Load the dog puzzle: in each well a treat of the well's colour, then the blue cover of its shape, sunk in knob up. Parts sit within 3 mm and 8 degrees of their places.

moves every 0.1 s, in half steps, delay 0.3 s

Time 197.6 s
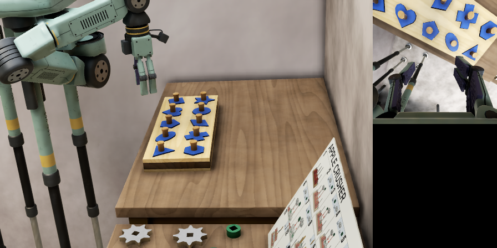C525 R461644638500600500536500407080e381610606

done
